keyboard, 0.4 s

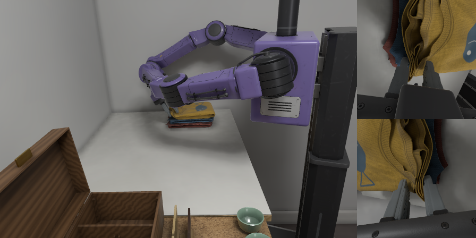R -46 414 1285, 43 90 -11, -90 43 1, 26. L -48 413 1157, 43 90 10, 90 -43 -1, 27. Base. Camera 1289, -2 36 93, 100 5 0

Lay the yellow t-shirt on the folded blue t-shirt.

R> a27 r2 w2 j7 L> a28 r3 w1 j8
